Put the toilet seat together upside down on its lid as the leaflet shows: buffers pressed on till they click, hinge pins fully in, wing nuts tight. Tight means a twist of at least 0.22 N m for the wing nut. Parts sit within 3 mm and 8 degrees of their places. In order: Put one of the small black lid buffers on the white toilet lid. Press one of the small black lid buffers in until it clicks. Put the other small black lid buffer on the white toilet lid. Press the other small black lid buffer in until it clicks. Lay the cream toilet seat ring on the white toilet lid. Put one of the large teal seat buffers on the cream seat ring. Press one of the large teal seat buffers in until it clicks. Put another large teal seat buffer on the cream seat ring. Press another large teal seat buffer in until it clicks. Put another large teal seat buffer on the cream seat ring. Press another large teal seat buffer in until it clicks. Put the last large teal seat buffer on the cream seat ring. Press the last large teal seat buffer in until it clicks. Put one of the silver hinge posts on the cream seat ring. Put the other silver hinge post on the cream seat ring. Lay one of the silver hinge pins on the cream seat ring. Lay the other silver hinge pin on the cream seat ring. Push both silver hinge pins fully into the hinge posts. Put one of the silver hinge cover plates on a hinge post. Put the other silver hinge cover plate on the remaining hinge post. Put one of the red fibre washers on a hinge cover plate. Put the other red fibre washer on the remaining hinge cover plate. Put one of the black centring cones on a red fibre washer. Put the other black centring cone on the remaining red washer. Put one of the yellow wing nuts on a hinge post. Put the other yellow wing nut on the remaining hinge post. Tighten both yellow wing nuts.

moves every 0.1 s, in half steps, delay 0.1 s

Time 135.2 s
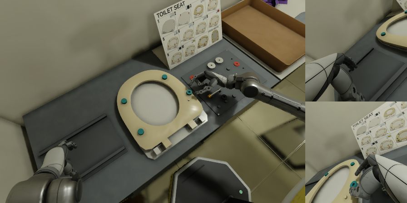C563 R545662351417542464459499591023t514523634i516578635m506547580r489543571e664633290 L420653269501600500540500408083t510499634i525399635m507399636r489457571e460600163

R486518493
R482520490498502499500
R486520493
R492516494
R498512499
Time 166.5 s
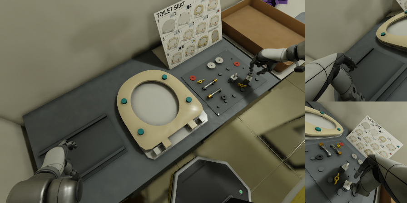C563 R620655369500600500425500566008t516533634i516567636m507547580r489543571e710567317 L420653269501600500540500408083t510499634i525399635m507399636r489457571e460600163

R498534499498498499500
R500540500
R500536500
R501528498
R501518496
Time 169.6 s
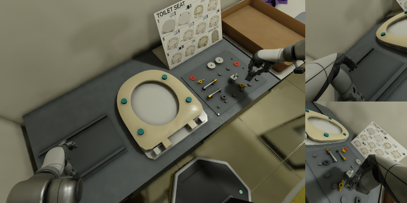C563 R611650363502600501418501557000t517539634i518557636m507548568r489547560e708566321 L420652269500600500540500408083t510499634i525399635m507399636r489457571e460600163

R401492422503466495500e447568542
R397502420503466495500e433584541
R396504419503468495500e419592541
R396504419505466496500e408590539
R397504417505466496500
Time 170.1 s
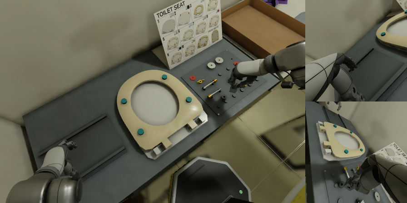C563 R581647340507600507404505528000t517539634i518558636m507548568r489547560e687589333 L420653269500600500540500408083t510499634i525399635m507399636r489457571e460600163

R397504417503466495500
R398504418502466497500
R398502418502466497500
R398502418503466495500
R400504419503468495500
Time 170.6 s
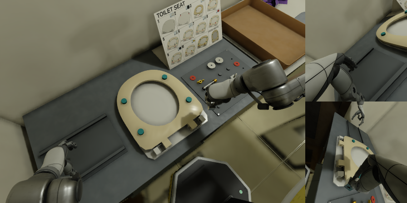C563 R552649318508599514400509496000t517539634i518558636m507548568r489547560e652608341 L420653269501600500540500408083t510499634i525399635m507399636r489457571e460600163

R400504419505468496500
R400502419505466496500e357514504
R400502419502466497500e359502498
R400504419502468497500e364498487
R402504421504468498500
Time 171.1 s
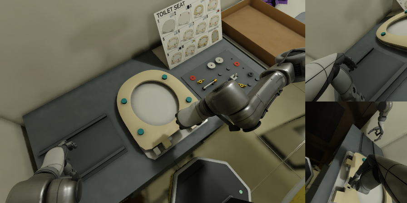C563 R523650297508597521407515465000t517539634i518558636m507548568r489547560e612612340 L420653269501600500540500408083t510499634i525399635m507399636r489457571e460600163

R410506426504470501500
R422510437504474501500
R447514457502482501500
R473516476499490502500
R493510493
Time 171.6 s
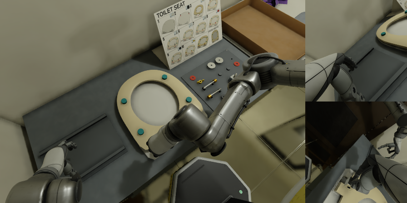C563 R503653281505596527418519446000t517539634i518558636m507548568r489547560e590610334 L420653268501600500540500408083t510499634i525399635m507399636r489457571e460600163

hold
R504500501499500502500
hold
hold
hold
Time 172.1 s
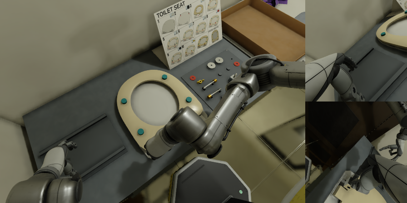C563 R501655280504596526419518444000t517539634i518558636m507548568r489547560e590611333 L420653269501600500540500408083t510499634i525399635m507399636r489457571e460600163

hold
Rt503514495i502487495
hold
R503500499501500503500
R508502498500502507500
R511506498498502511500
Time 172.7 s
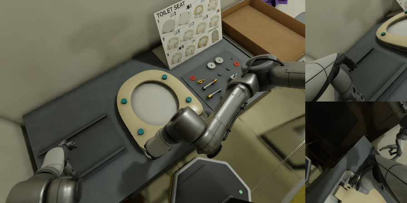C563 R502655280502596526419517445000t517539634i519558636m507548568r489547560e591612332 L420653269501600500540500408083t510499634i525399635m507399636r489457571e460600163

R511508498498502511500
R508508498500502507500
R503506499
R498504499
R498500496
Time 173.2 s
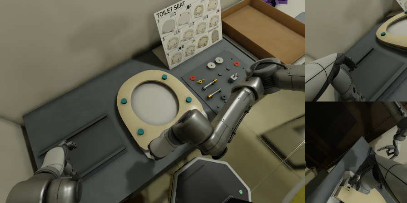C563 R503657280497597525417511446000t517539634i519558636m507548568r489547560e595614331 L420653269501600500540500408083t510499634i525399635m507399636r489457571e460600163

R501500498497500505500t504513496
R506504502493498510500t504513496
R509508504492496512500t504513496
R511508505492496512500t504513496
R511508505492498512500t504513496
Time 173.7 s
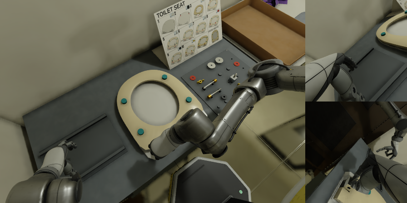C563 R503659280490597521417504444000t517539634i519558636m507548568r489547560e602616332 L420653269501600500540500408083t510499634i525399635m507399636r489457571e460600163

R509508504493498510500t504513496
R508508503497498508500t504513496
R504508501498498506500t504513496
R504510501t504513496
R504512501499500502500t504513496
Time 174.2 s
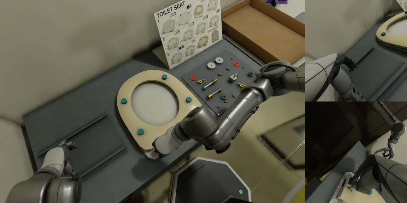C563 R504661280483597517418495442000t517539634i519558636m507548568r489547560e607618332 L420653269501600500540500408083t510499634i525399635m507399636r489457571e460600163

R504512501t504513496
R503508499t504513496
R505502496t505513496
R505500496497500498500t505513496
R501498503488500492500t505513496
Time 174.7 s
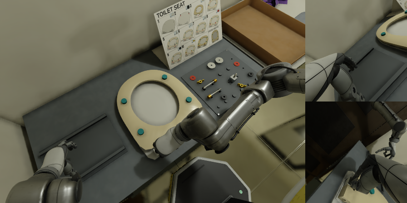C563 R504664280483597516418495442000t517539634i519558636m507548568r489547560e608619331 L420653269501600500540500408083t510499634i525399635m507399636r489457571e460600163

R496498509482500488500t505513496
R494500513480500486500t505513496
R492500512481500489500t505513496
R497500508487500494500t505513496
R499500504495500497500t505513496
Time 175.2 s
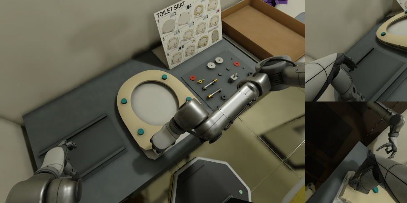C563 R503665282492600501418494443000t517539634i519558636m507548568r489547560e605614336 L420653269501600500540500408083t510499634i525399635m507399636r489457571e460600163

Rt505513496
R503500499t505513496
Rt505513496
Rt505513496
Rt504509497i501490496
Rt501503499i500497499
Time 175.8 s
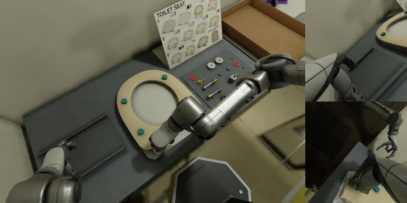C563 R503665282494600499418494443000t517540634i519558636m507548568r489547560e604614336 L420653269501600500540500408083t510499634i525399635m507399636r489457571e460600163

Rt500499500i500501500
hold
Rt500499500
Rt500499500i500501500
Rt500497500i500503500
Rt499493500i499510499m500499503r500498504
Rt499494500i498508499m500500505r500499505
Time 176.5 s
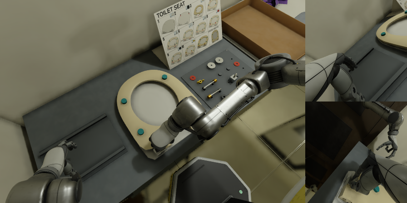C563 R503665282494600499418494443003t516536634i518562636m507548568r489547560e605614336 L420653269501600500540500408083t510499634i525399635m507399636r489457571e460600163

Rt499497500m500497506r500499506
Rt500501500i499501500m500499507r500499506
hold
Rm500501504r500499504
Rr500499502
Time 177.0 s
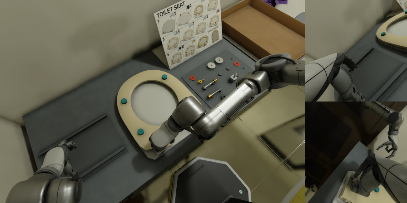C563 R503665282494600499418494443009t516532634i517569635m507546577r489544569e605614336 L420653269501600500540500408083t510499634i525399635m507399636r489457571e460600163

Rm500501502
R503492499t500501500i500499500
R503472499t500502500i500498500
R508452506t501507498i501494498m500500498r500500498
R532446527498500499500t499500500i499500500m499500500r500500501
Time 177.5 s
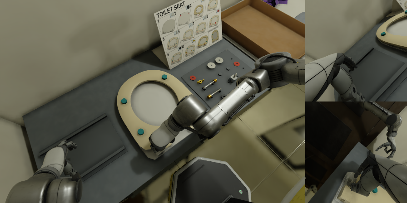C563 R503659283493600499418494443005t516536634i517566635m507547579r489544571e604612338 L420653269501600500540500408083t510499634i525399635m507399636r489457571e460600163

R558452550t500503499i500497499m499500500r500500499
R577466567t500507498i501493498m500500497r500500497
R587480579501498498500t500497501i500502501m500500501r500500501
R592486582t499499501i499502501m500500501r500500501
R592488582501498496500t499494502i499505502m500500502r500500502
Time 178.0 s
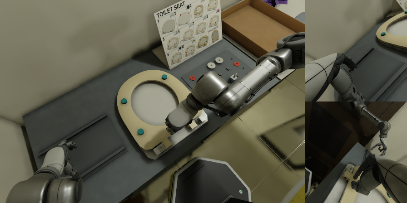C563 R521651299494600499418495443002t517538633i517565635m507547579r489543570e621603349 L420653269501600500540500408083t510499634i525399635m507399636r489457571e460600163

R590488581m500500501
R590488581499498497500
R592490582499498497500
R593492583499498497500
R593496583499498497500
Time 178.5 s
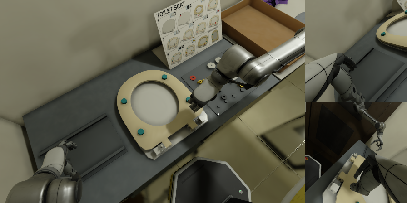C563 R548648323496600499419496441007t516534634i517567636m507547580r489543571e652579358 L420653269501600500540500408083t510499634i525399635m507399636r489457571e460600163

R592502582499498497500
R592506582501498496500
R592508585
R591508584499498497500
R592510582
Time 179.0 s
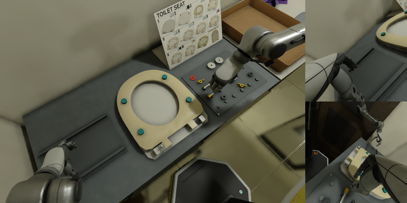C563 R573650346497600500420498440007t516534634i517567636m507547580r489543571e670561356 L420653269501600500540500408083t510499634i525399635m507399636r489457571e460600163

R592510582501498496500
R592508582e528472488
R588508580
R581510573501498498500
R560514551
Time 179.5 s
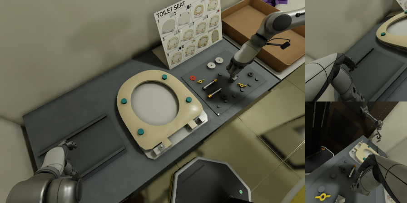C563 R596653367498600500421499439007t516534634i517567636m507547580r489543571e679554352 L420653269501600500540500408083t510499634i525399635m507399636r489457571e460600163

R534516528
R514512512
hold
hold
hold
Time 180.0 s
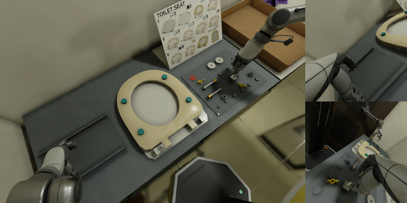C563 R601655371499600500421499438007t516534634i517567636m507547580r489543571e680556351 L420653269501600500540500408083t510499634i525399635m507399636r489457571e460600163

hold
R501516498499502497500
R501534498
R501540498
R500536500
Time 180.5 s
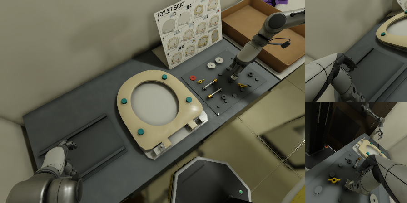C563 R601661371500600500421500439007t516534634i517567636m507547580r489543571e678560352 L420653269501600500540500408083t510499634i525399635m507399636r489457571e460600163

R501528498e487516505
R502518497
R501508498
R501502498
hold
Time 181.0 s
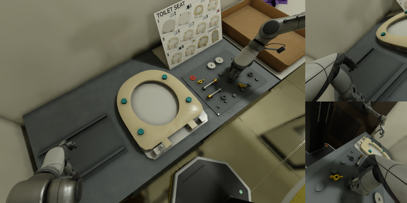C563 R601666371500600500421500439007t516534634i517567636m507547580r489543571e677562353 L420653269501600500540500408083t510499634i525399635m507399636r489457571e460600163

Rt500503500i500497500
Rt501506500i500494500
Rt501506500i501494500
Rt501505500i501494500
Rt501505500i501495500
Rt500503498i500495498
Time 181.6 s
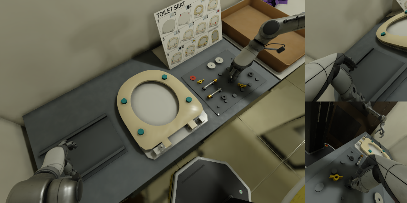C563 R601666371500600500421500439000t517540635i517562636m507547580r489543571e677562352 L420653269501600500540500408083t510499634i525399635m507399636r489457571e460600163

Rt501509497i502490496m500500498r500500498
Rt501510496i502489495m500500496r500500497
Rt501512496i502489496r500500497
Rt501513496i501488496m500500497r500500497
Rt501514495i502487495m500500497r500500497
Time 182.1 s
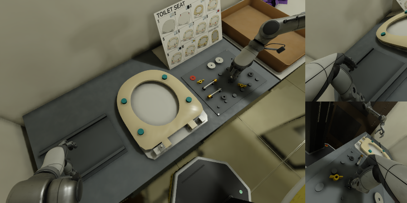C563 R601666371500600500421500439000t517541634i517560635m507547576r489544567e677562352 L420653269501600500540500408083t510499634i525399635m507399636r489457571e460600163

Rt501515495i502486495m500500497r500500497
Rt501512496i502488496m500500497r500501497
R501496498t500506498i501494498m500500497r500501497
R499480497t500506498m500500497
R496462492t500507498m500501497r500501499
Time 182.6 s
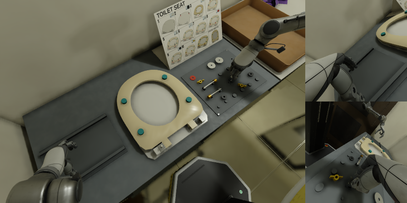C563 R601665371500600500421500439000t517540634i517560636m507547571r489545563e677561352 L420653269501600500540500408083t510499634i525399635m507399636r489457571e460600163

R475454469501500503500t501507498m500501499
R455456442503502507500
R436466420503502509500
R425474408502502511500t501509498i501493498e491500506
R418482403503504514500t501508498e482514509
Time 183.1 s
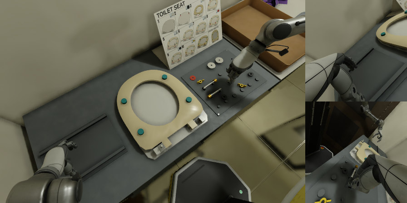C563 R587655355495600502420497440000t517540634i517560636m507549570r489545562e678557352 L420652269501600500540500408083t510499634i525399635m507399636r489457571e460600163

R419486403503504514500t501509497i502492497m500500499r500501499
R421488400503502514500t501510497i502489496m500500498
R420488397503502514500t501511496i502488496r500501499
R419492396501502516500t501513495i502487495
R420498401503502517500t501514495i502486495m500500499r500500499
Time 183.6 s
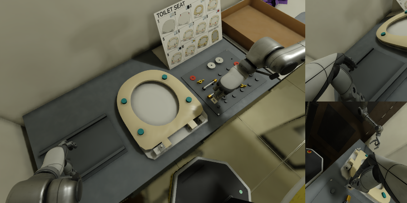C563 R564651328484599504419489442000t517541634i518560636m507549569r489547561e672574352 L420653269501600500540500408083t510499634i525399635m507399636r489457571e460600163

R427506409504502515500t501514495
R436512420504504512500t501514495
R457516446t501514495
R479520471501502506500t501514495
R492514487t501512496i502488495
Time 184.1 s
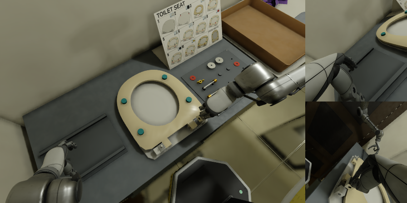C563 R548655311475597507419483443000t517541634i518559636m507549568r489546560e664599343 L420653269501600500540500408083t510499634i525399635m507399636r489457571e460600163

Rt501507498i501493497
Rt500506498i500494498m500500501r500500501
hold
Rm500499502
Ri501493498r500499501
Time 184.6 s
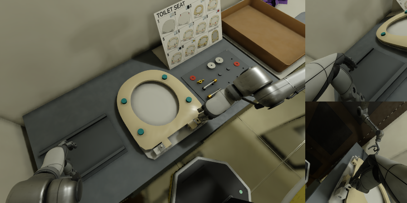C563 R548655310475597507419483443000t517540634i517560636m507548570r489546562e664600342 L420653269501600500540500408083t510499634i525399635m507399636r489457571e460600163

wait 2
R504502498499500502500
R504506498497500505500
R504508498495502507500
R504508498497502505500
R503506499
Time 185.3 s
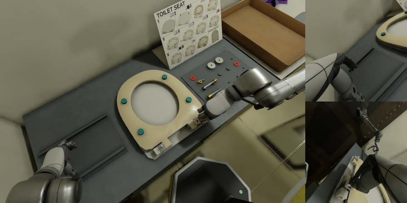C563 R548657310472596505419479445000t517540634i517560636m507548570r489545562e666600341 L420653269501600500540500408083t510499634i525399635m507399636r489457571e460600163

R504502501
R508500503
R504502501503502495500
R498506496507502490500
R495508494508502488500
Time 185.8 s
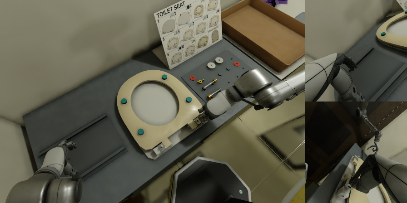C563 R549658310474596506419481445000t517540634i517560636m507548570r489545562e665602340 L420653269501600500540500408083t510499634i525399635m507399636r489457571e460600163

R496508495508504488500
R496506495507504490500
R496506495507502493500
R498508496506502495500
R499508497503502495500
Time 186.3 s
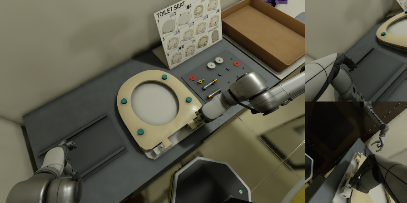C563 R547661309483598513416492446000t517540634i517560636m507548570r489545562e660606339 L420653269501600500540500408083t510499634i525399635m507399636r489457571e460600163

R499510497
R499510497501500498500
R501510498
R503508499
R505504496
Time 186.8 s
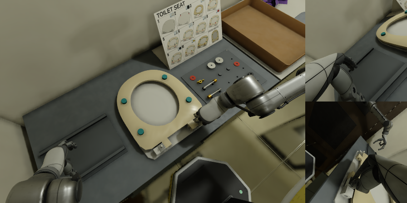C563 R547664309485598514415495447000t517540634i517560636m507548570r489545562e659608338 L420653269501600500540500408083t510499634i525399635m507399636r489457571e460600163

R505500496498500499500
R502500501490500493500
R496500509482500488500
R494500513480500486500t500507498i501492497
R494500513482500488500t500509498i501491497
